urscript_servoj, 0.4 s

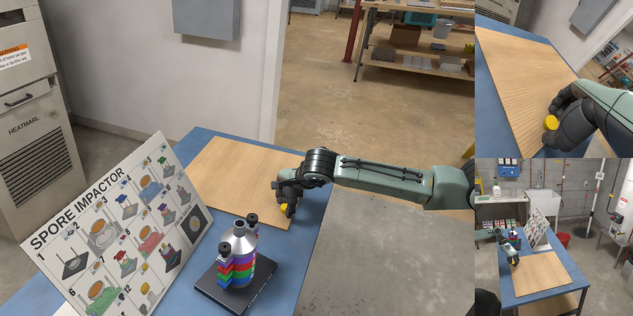R joints -48 -10 102 -34 -78 70, 409 206 831, 0 0 -100, 95 -33 0, 42, tips 19 26 149, 30 87 150, 8 87 150, -13 48 80. Torso joints 778. Base. Camera -191 699 1520, 72 -39 -57, -46 -89 3
servoj([-0.8329, -0.1788, 1.7872, -0.6005, -1.3592, 1.2216])
rq_move(161)
set_thumb([0.019, 0.026, 0.149])
set_index([0.030, 0.087, 0.150])
set_middle([0.008, 0.087, 0.150])
set_ring([-0.013, 0.048, 0.080])
set_torso([0.778])
set_base([0.000, 0.000, 0.0000])

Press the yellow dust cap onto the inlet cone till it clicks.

servoj([-0.8331, -0.1790, 1.7847, -0.6009, -1.3557, 1.2242])
rq_move(190)
set_thumb([0.019, 0.034, 0.149])
set_index([0.030, 0.078, 0.150])
set_middle([0.008, 0.080, 0.150])
set_ring([-0.013, 0.048, 0.079])
set_base([0.000, 0.000, 0.0001])
